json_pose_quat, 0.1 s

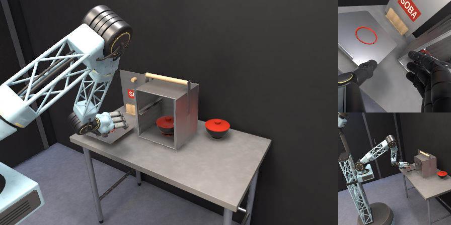R 748 155 874, 83 14 -54, 47 -71 53, 72, tips 0 -55 176, 30 40 178, 0 40 178, -30 43 178. Base. Camera -97 -707 1561, 75 47 -46, 52 -85 -2
{"arm": {"position": [0.748, 0.155, 0.874], "rotation": [0.120, 0.801, 0.361, 0.462], "gripper": 0.072, "thumb": [0.000, -0.055, 0.176], "index": [0.030, 0.040, 0.178], "middle": [0.000, 0.040, 0.178], "ring": [-0.030, 0.043, 0.178]}, "base": [0.000, 0.000, 0.000]}

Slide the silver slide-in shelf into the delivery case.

{"arm": {"position": [0.739, 0.182, 0.878], "rotation": [0.132, 0.795, 0.422, 0.415], "gripper": 0.059, "thumb": [0.000, -0.045, 0.176], "index": [0.030, 0.035, 0.178], "middle": [0.000, 0.035, 0.178], "ring": [-0.030, 0.034, 0.178]}}
